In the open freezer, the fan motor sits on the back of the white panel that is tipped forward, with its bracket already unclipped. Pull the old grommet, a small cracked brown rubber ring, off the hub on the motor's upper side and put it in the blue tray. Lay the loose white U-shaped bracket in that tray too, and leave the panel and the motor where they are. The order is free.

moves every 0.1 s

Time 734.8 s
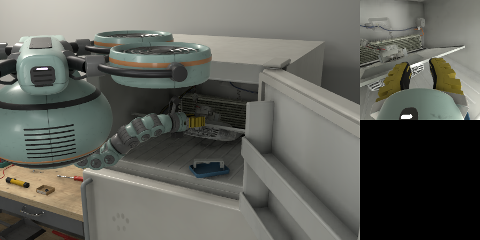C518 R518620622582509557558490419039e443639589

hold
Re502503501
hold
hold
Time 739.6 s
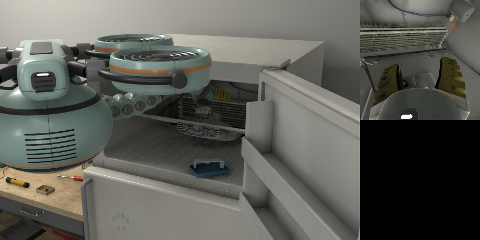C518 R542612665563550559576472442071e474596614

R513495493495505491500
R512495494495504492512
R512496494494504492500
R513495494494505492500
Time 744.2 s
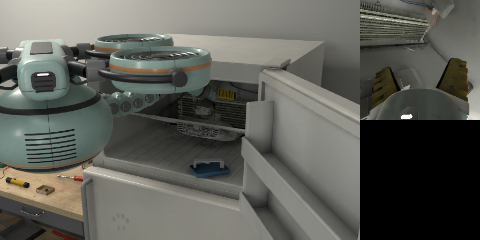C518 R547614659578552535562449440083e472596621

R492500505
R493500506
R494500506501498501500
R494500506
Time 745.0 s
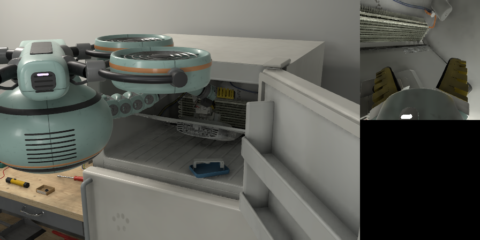C518 R547613659579550536561448440084e471597621

R494499506502498502500
R495499505
R499499504501498501500
R503499503501498501460
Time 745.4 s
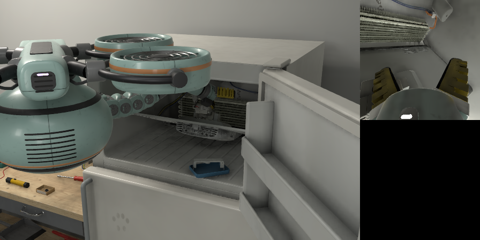C518 R547613659578550538562449440085e471597621

R505500502501499501460
R506499500502499501460
R506497499502499500500
R505495499502499498500
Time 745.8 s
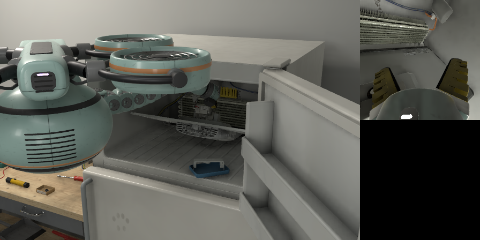C518 R550612659577550540563450440085e473593620

R502496501502498498460
R501496501502498498460
R496496504504499500460
R490499507505499502463
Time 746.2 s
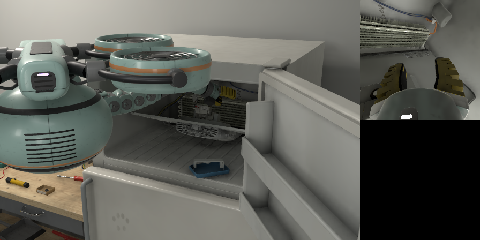C518 R549611661577547544564453439051e474594619

R487501509505499503500
R485502510504499504500
R485502510504499505500
R485504508504500506500
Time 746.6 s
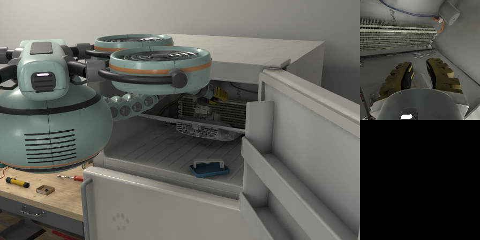C518 R542612665573548548567461437028e471599620

R486502508504500505500
R485505509503500506500
R485505508503500506500
R485504508503501507500
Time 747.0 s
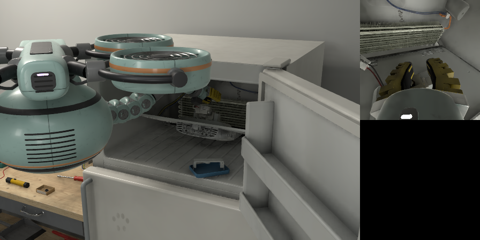C518 R536613668569552550570470435028e468602622

R486505508502501507500
R488502508502500505500
R493502504501500503500
hold
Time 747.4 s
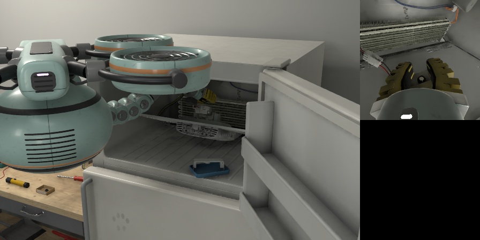C518 R532614670566555551571476434028e466602624

hold
hold
R500502499499500501500
R500504499498501502500
R500505499498501503500
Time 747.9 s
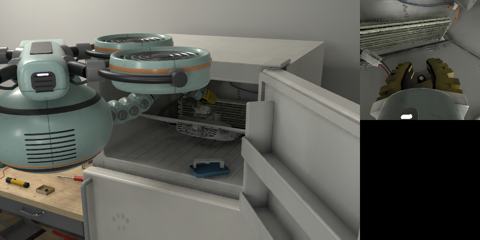C518 R532615670565557550571476434028e466602624

R500504500498501503500
R500503499498501502500
R500504500498501502500
R500505499498501502500
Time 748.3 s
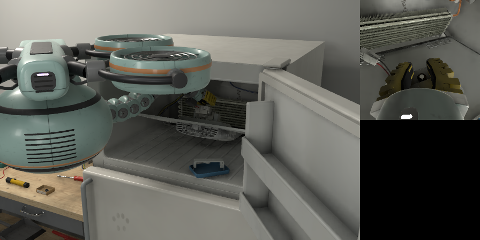C518 R532617670564561547571477434028e467600625

R500505499498501502500
R500506498
R500506498
hold
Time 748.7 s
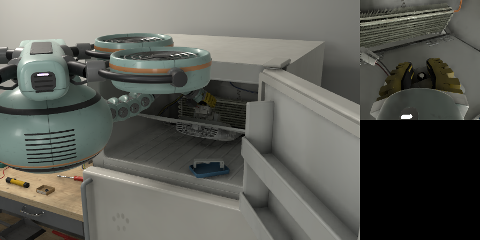C518 R532619669563563546571477433028e467601625

hold
hold
R500502499500500500472
hold
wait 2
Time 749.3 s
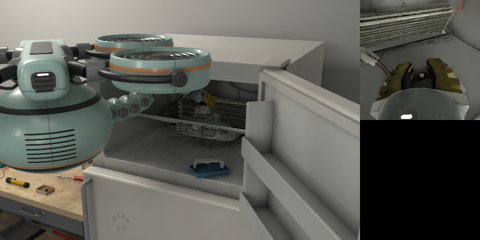C518 R532619669563563546571477433027e467601625

hold
hold
hold
hold
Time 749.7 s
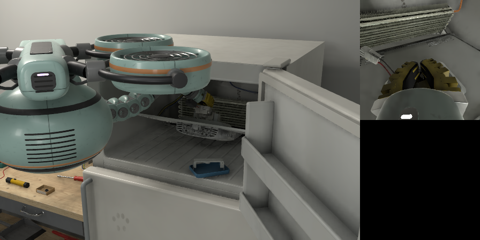C518 R531619670563563546571477433000e466601625

hold
R501502497499500500500
hold
hold
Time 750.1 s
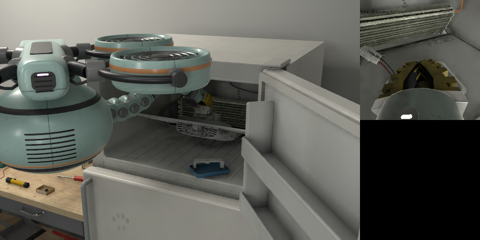C518 R531619670563563546571477434000e466601625

R502499498500500499540
R503496499502500497540
R504492499502499496540
R504492500502498496540
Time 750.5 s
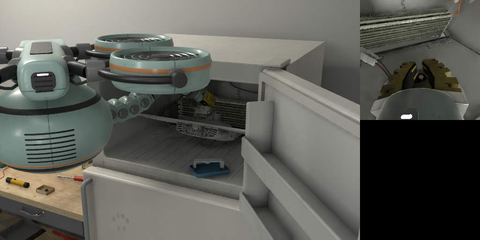C518 R532618670564560547571476434012e467601624

R508492498500499495540
R511495495498499494540
R512495494498499494540
R513495492498499494540
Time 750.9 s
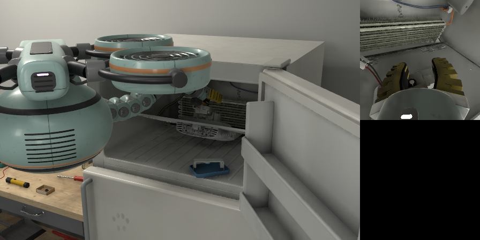C518 R537614668569555548570469435051e468600623

R513495492498500493540
R513495492497500493500
R513496492497499494500
R514495491497500494500
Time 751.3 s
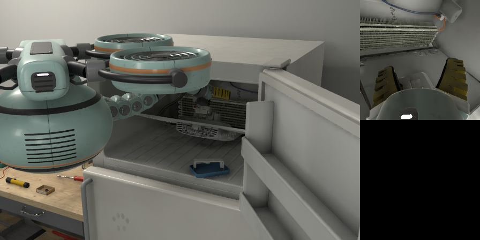C518 R543613664573550546567460437083e470599621

R513496491496500494500
R512494492496500494500
R512498491496501496500
R509501493496501498500e506491495
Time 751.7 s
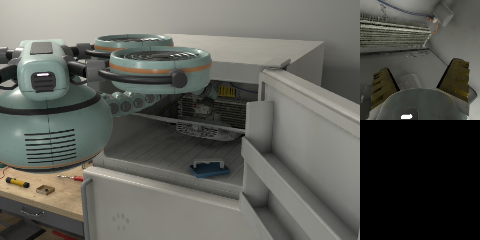C518 R548612661577548543563452440087e472596620

R505501496497501499500
R501502497498501501500
R500504499499501502500
R500503498499502501500
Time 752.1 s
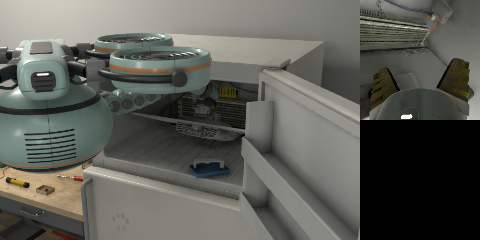C518 R549612660577549540563451440087e473594619

R497503500499501501500
R496502500499501501500
R496500502
R495500503
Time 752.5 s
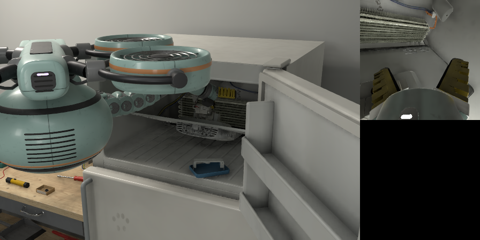C518 R548613659578550538562450440086e472595620

R494500504
R493500504
hold
hold
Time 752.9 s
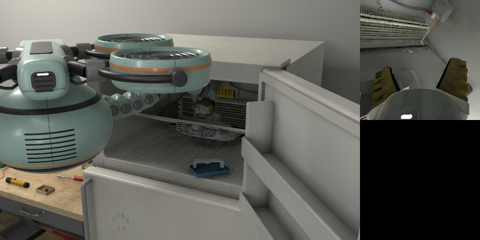C518 R547613659578550538561449440084e471597620

hold
R495501505
R494501505
hold
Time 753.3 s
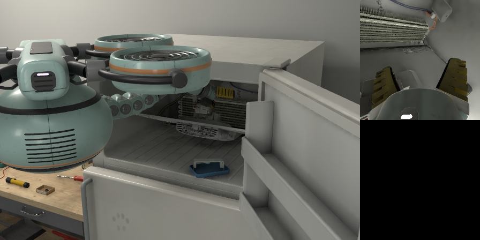C518 R547613659578550538561449440083e471598621

R495500506501498501500
hold
R496499506
R496499506502499501500
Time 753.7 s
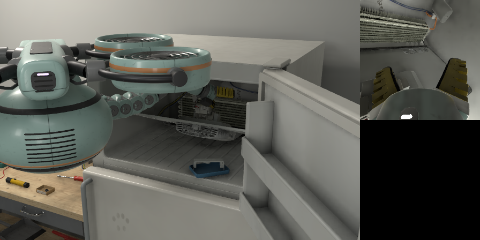C518 R547612659578549538561448440083e471598620

hold
R496501505502499502500
hold
hold
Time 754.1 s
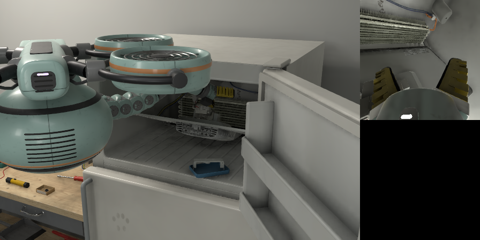C518 R547612660578548539561449440084e471598620

R496500504
R496500505501499501500
hold
R496500505502498501500
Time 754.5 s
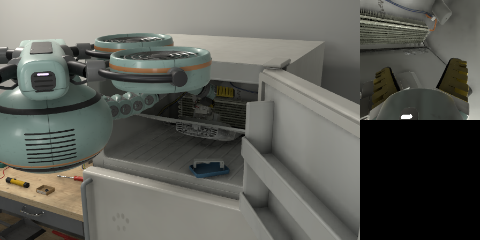C518 R547612660579548539561449440084e471598620

hold
R496499505
hold
R496499505
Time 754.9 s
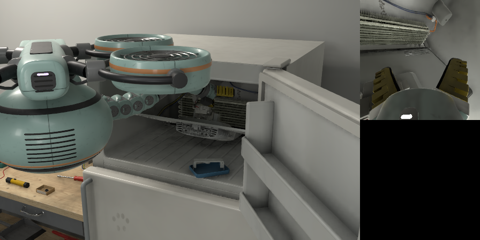C518 R547611660578548540562449440084e471598620

hold
hold
hold
hold
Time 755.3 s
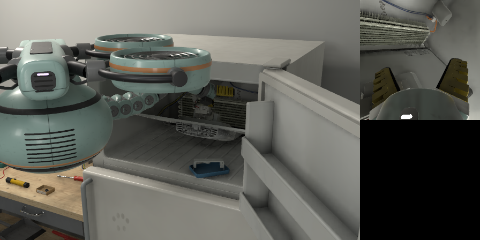C518 R547611660578548540562449440085e471598620

hold
hold
hold
hold
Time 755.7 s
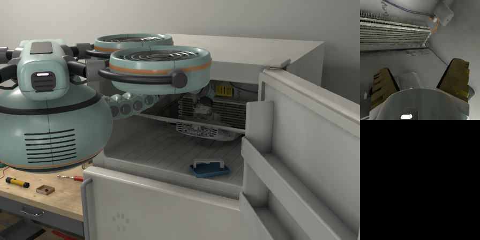C518 R546611661577548541563450440087e471598620

hold
hold
R500499500500500499460
R500500500500500499460
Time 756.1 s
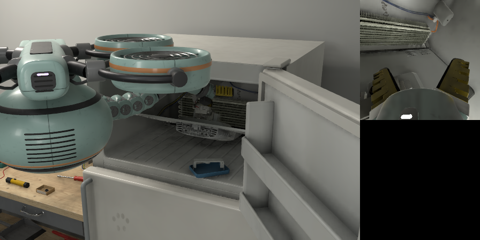C518 R546611661578548541563450440087e471598620

R500500500500500500460
hold
R500499500501500500460
R500500500500500500460
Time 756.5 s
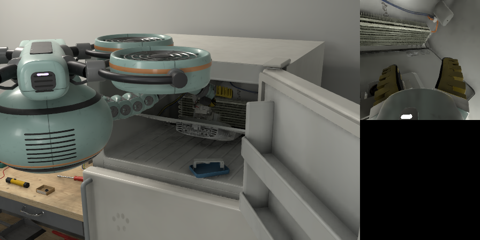C518 R546611661578548541563450440072e471598620

R500500500500500500460
R500500500500500500467
hold
hold
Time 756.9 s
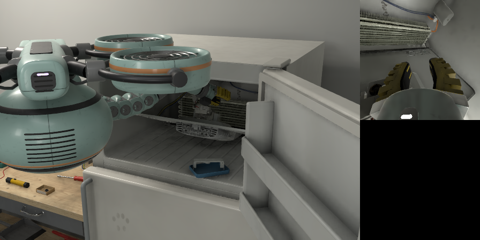C518 R546612661578548541563450440034e471598620

hold
hold
hold
hold
R494500503501499501514
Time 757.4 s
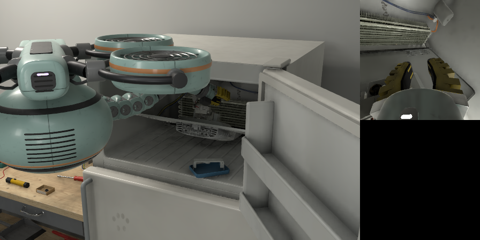C518 R546611661578548541563450440032e471598620

R489500506502499502500
R486501507503498503500
R486502506502498503500
R487502506502499503500
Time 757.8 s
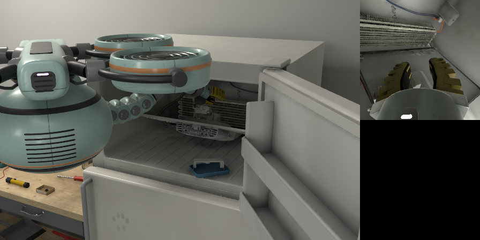C518 R539611664575549545566455440042e468601621

R488502506502499503500
R490501504501499502500
R494502503500499502500
R497503502
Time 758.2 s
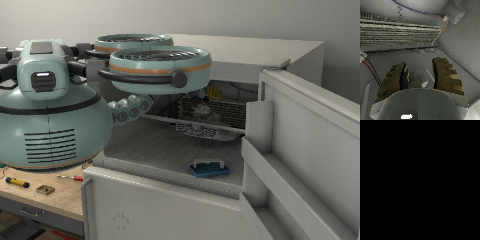C518 R536612666572551547568458440048e466603622

R499503500499500502500
R500503499
R500502499499500501500
R500503499499501502500
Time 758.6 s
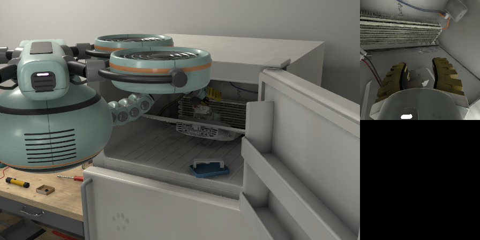C518 R536613665571553546569458441048e467603622

hold
R500502500499500501500
R500502499499500501500
R500502499499500501500
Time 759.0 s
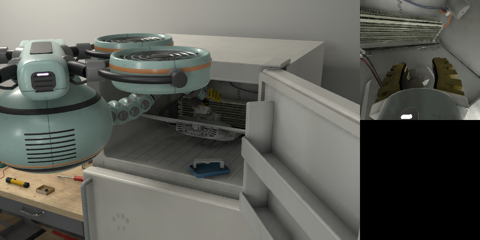C518 R536614665571555545569459441048e467602622

R500501500499500501500
R500501500499500501500
hold
hold
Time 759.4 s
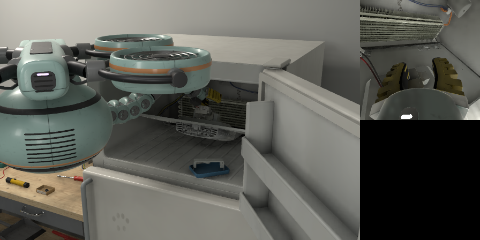C518 R536615665570556544570459441048e467602622

hold
R500501499
R500502499
hold
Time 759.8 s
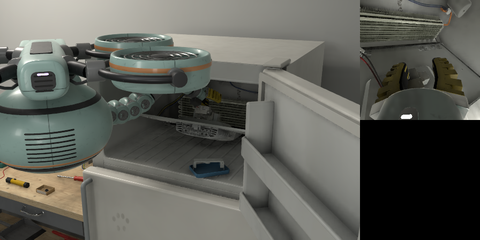C518 R536615665570556544570459441048e467602622

R500502499500500500500
hold
hold
R501502501
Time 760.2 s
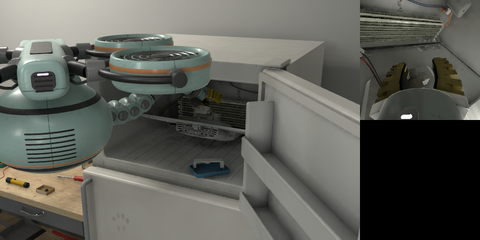C518 R536615665570556545570460441048e467602622

R503503502500500499500
R504503502
R505503502
R506502501
